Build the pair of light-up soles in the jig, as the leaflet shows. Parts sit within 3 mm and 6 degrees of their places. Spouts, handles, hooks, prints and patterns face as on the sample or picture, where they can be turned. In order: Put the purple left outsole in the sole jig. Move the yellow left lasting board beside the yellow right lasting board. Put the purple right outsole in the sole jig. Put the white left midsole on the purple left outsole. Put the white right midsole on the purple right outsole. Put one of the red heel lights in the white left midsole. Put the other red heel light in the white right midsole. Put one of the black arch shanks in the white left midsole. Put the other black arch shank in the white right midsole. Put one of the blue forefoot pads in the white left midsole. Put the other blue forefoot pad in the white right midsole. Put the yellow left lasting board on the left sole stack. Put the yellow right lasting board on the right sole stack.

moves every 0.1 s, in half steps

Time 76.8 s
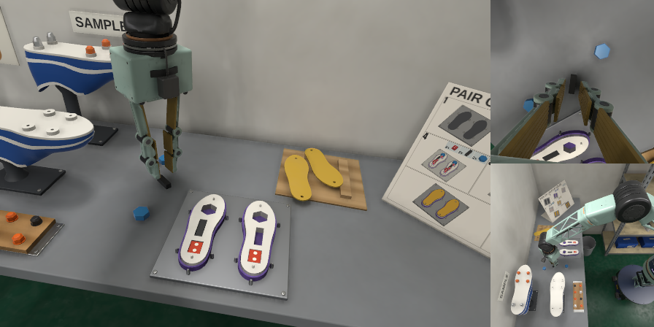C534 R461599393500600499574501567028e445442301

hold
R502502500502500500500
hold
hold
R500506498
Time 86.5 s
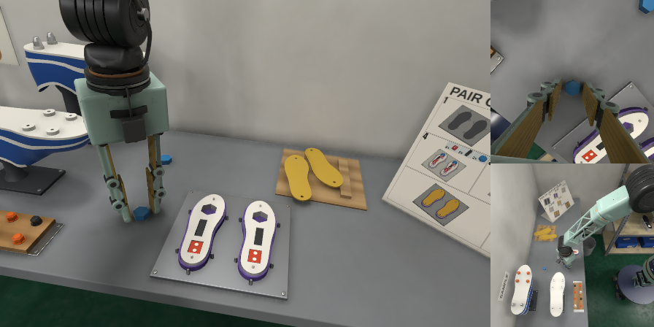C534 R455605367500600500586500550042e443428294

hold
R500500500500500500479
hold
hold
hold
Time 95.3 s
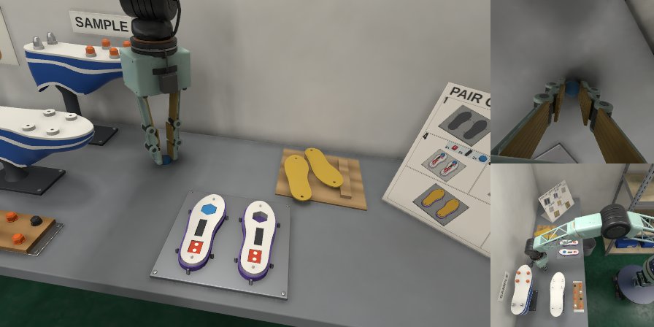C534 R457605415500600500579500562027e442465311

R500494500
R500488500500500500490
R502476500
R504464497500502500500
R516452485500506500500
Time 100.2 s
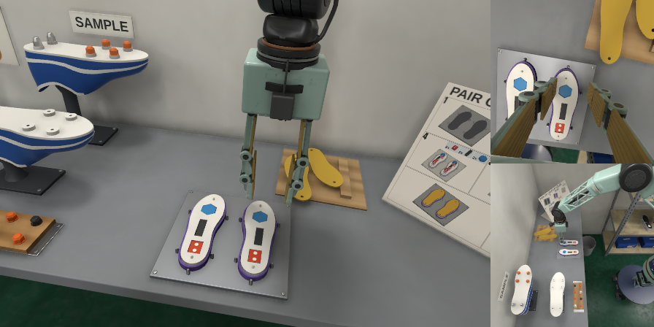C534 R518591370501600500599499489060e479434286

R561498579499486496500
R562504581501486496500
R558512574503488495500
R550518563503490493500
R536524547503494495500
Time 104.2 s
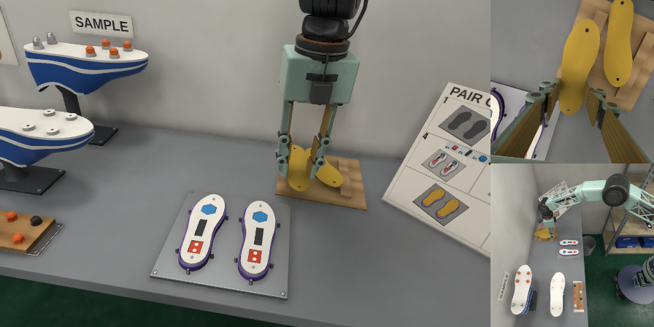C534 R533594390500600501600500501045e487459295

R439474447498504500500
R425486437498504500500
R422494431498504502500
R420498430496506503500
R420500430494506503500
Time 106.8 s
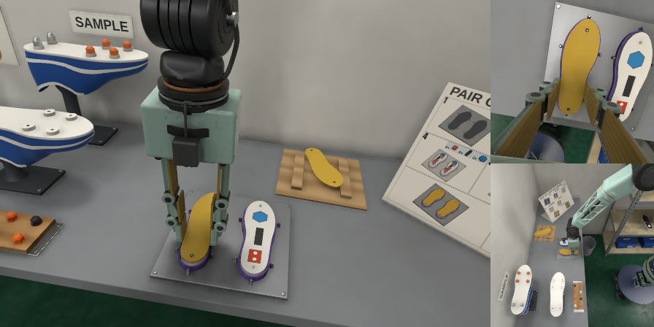C534 R485601349500600500600500492045e463420284

hold
R500500500500500500510
R500500500500500500508
hold
hold
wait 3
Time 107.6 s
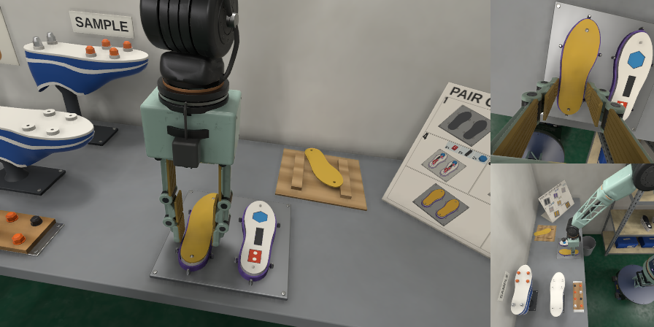C534 R485601349500600500600500492053e463421284

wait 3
R500496500
R500490500
R500476502
R505466505500500500520
R521460517500498500500
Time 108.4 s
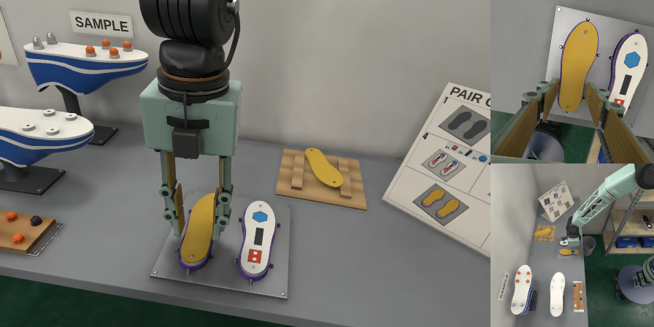C534 R485596350500600500600500492053e462418282

R539464530500496498500
R560476547500492498500
R574488559499490496500
R586498567499488494500
R586500569501486494500
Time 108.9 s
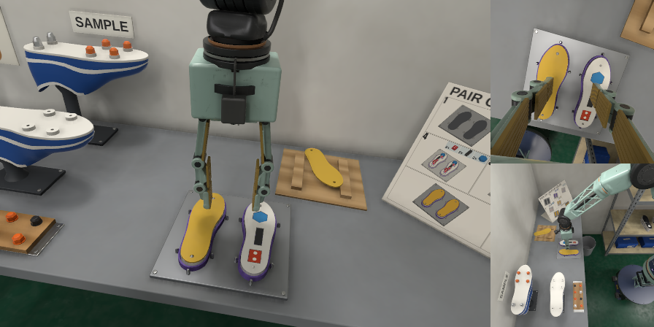C534 R501591362502600499600498499073e469424284

R588500571503486493500
R590502571503486493500
R588502571503486491500
R588504569503488491500
R588502569503488491500
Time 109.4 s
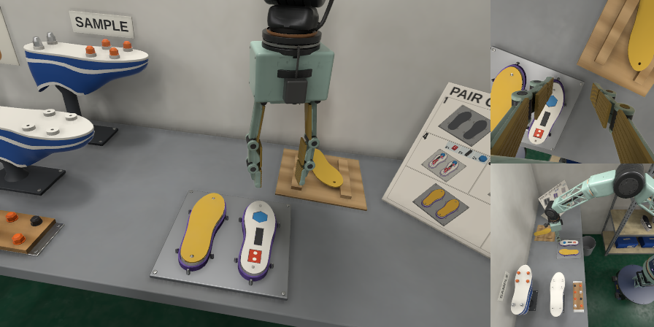C534 R524590380505600499599495511073e479442291

R588504571503486491500
R588504571503486491500
R588506569505488491500
R581512566505488491500
R570518558503490491500
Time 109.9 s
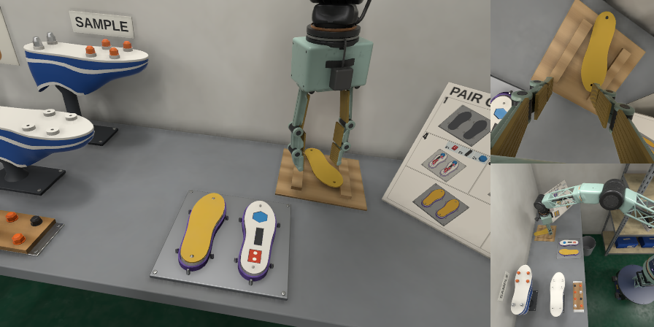C534 R546591397509600499597491523073e489469298

R553526542
R537528527
R521520515
R509514509
hold
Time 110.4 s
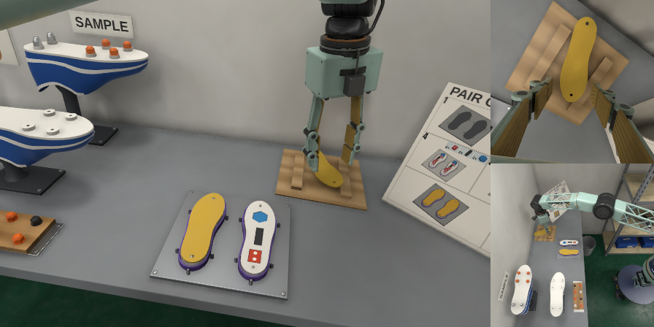C534 R555596404512599500596489525073e492488301

hold
hold
R500508500
R502518502
R504528501
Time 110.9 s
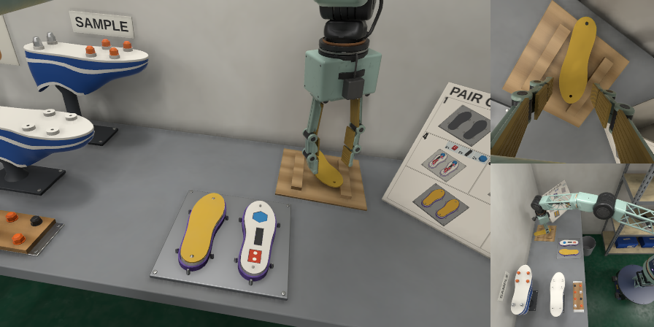C534 R555598404512599500596488525073e492488301

R506532501
R504528501
R504520501
R502512500
R502506500
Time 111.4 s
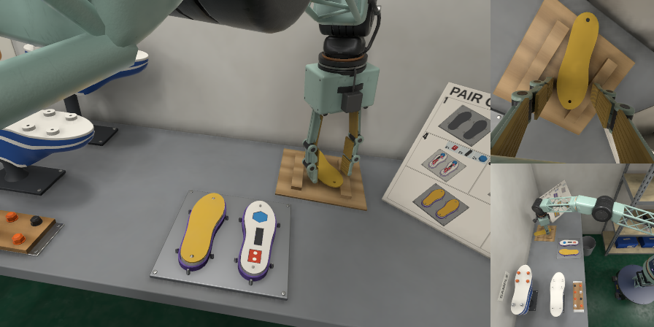C534 R556604404512599500596488525073e493494301

R500502500
hold
R500500500500500500480
hold
hold
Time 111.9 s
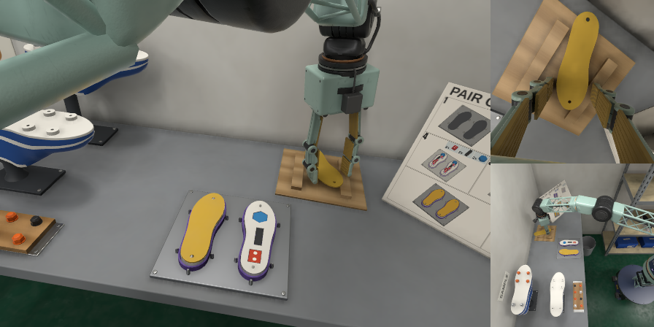C534 R556604404512599500596488525069e493494301

hold
hold
hold
hold
R500500500500500500492
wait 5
R498496500
R498490500
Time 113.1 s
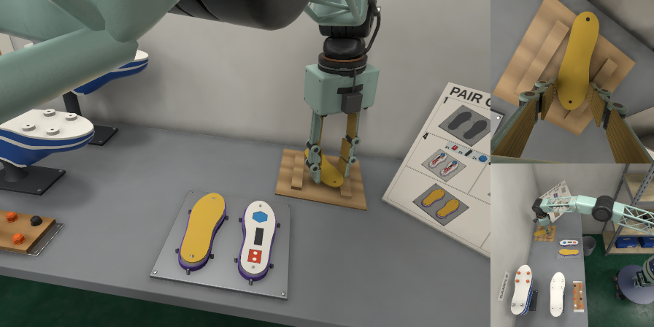C534 R556604404512599500596488525058e493493301

R496476499
R493464497502506500500
R487454492502524502500
R480454487505542503500
R474466478505558503500
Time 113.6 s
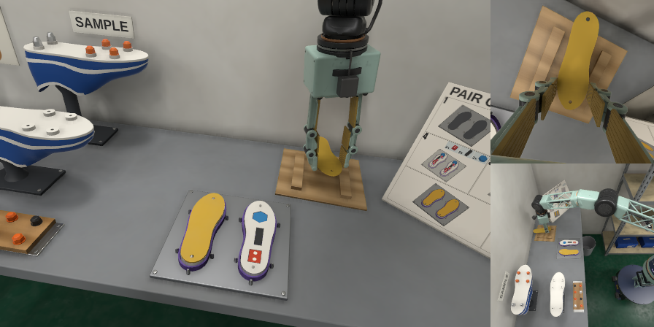C534 R553594402512599501599488503058e491481300

R471476472507572505500
R469486471507578505500
R467492469507580505500
R467494469505580505500
R467496469505578505500
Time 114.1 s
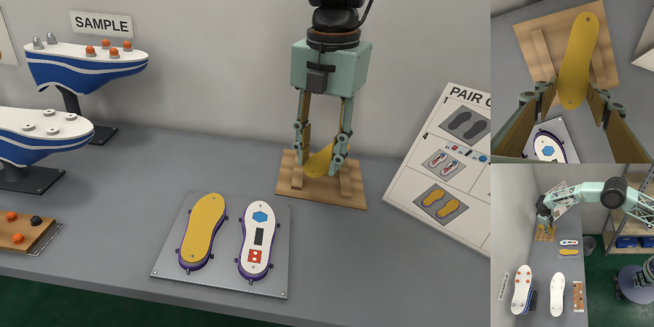C534 R544591394510600501577493436058e488463296

R467498469505578505500
R467500469503580506500
R469498469503580506500
R469500469503580506500
R467498469503580504500
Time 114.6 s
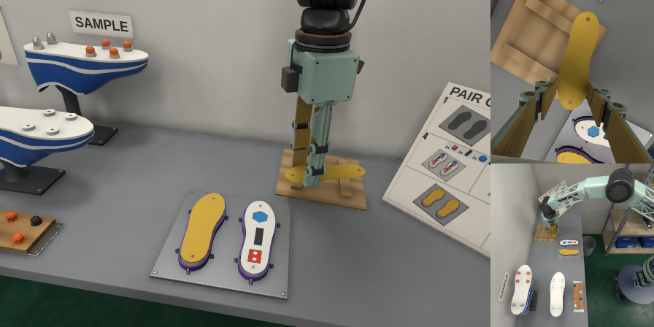C534 R536591386506600500514499401058e485452293

R467498469503580504500
R467500469501580504500
R466498467501578506500
R467500469501578504500
R469498469501580504500
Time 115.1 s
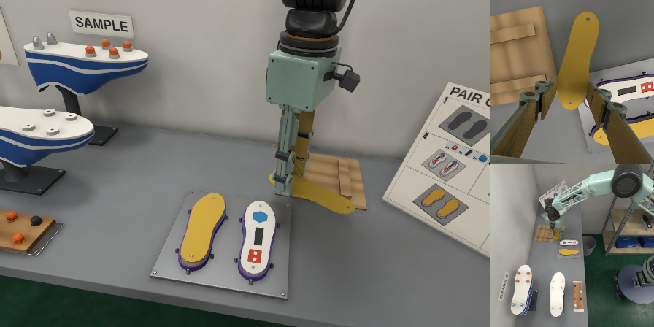C534 R527591378503600499444501417058e482442290

R469502469499580504500
R469502469499580504500
R469504469499580504500
R469506469498578502500
R469510469498572502500
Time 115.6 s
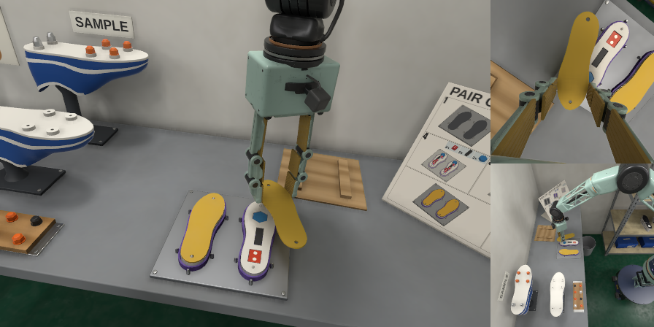C534 R518592369500600499403500476058e479435287

R469516471498564502500
R474526476496544503500
R481528483498524502500
R490522489498510502500
R495512497
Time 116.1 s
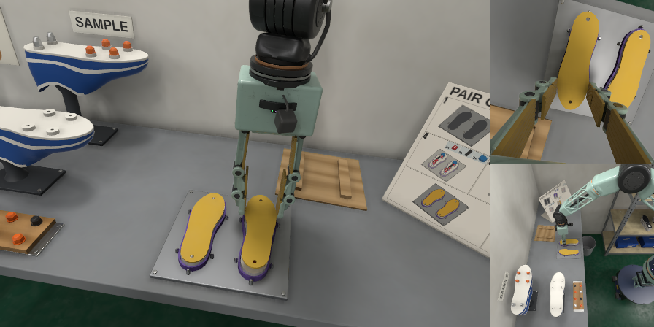C534 R513598364498600498400499505058e478434287

R500506500
hold
hold
hold
R500504500
R500510502500502500500
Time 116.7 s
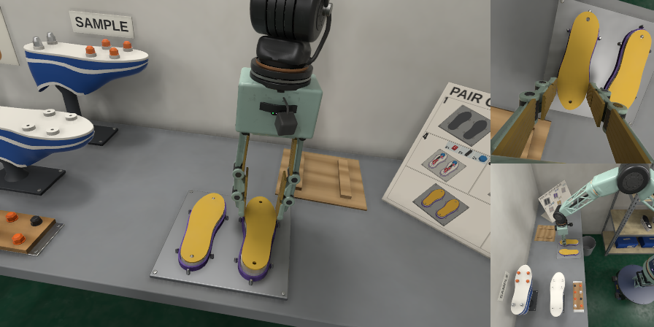C534 R513599365498600498400498505058e478435287

R500512502
R500508502
hold
hold
hold
R500500500500500502510
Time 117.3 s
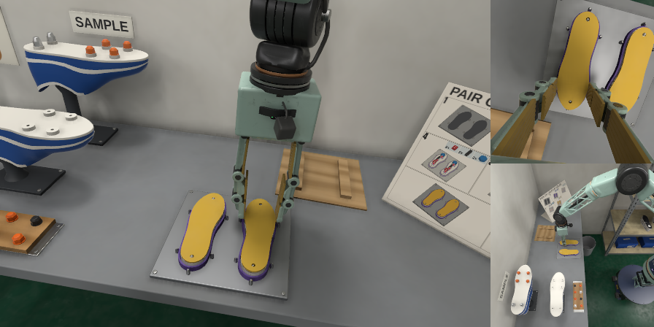C534 R513600365498600498400498506058e479436288

R500500500500500502508
hold
hold
hold
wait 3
R500492500
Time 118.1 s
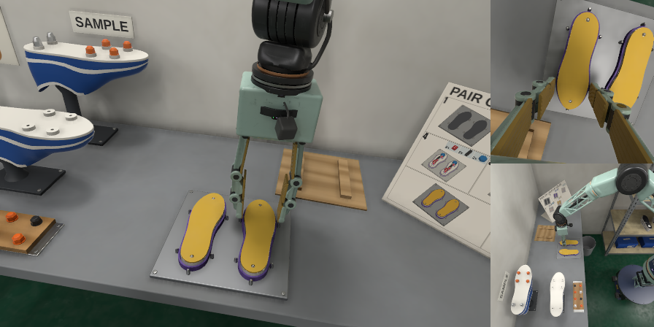C534 R513600365497600498400497506066e479436287

R500478498
R499456496502500498500
R499436492502500498540
R497418484502500498540
R498408476500500498540
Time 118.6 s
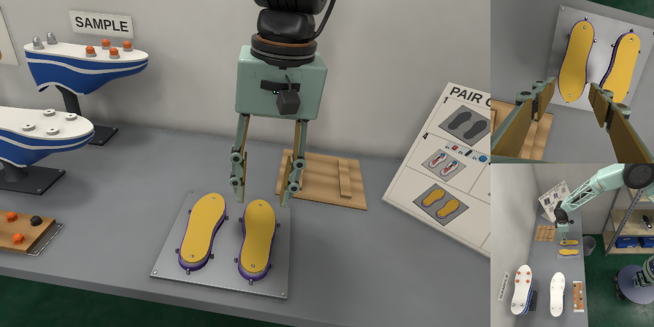C534 R513588363499600500400499506066e476426282

R497410468500500498540
R495422466500500500535
R495444470
R499460478
R500480488
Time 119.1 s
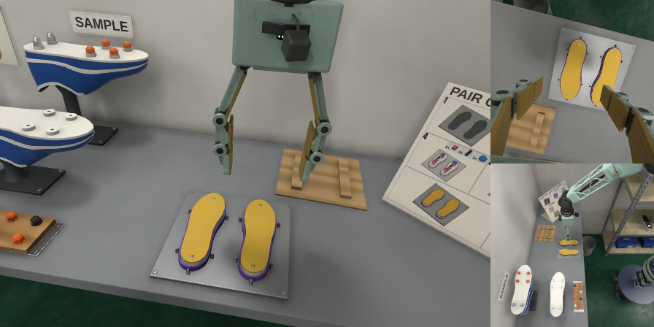C534 R512569356500600501400500506110e473411271

R499488494
hold
hold
hold
hold
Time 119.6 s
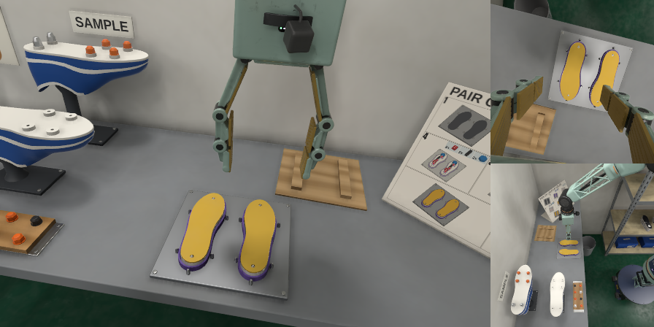C534 R512568355500600500400500506110e473410271

hold
hold
hold
hold
hold
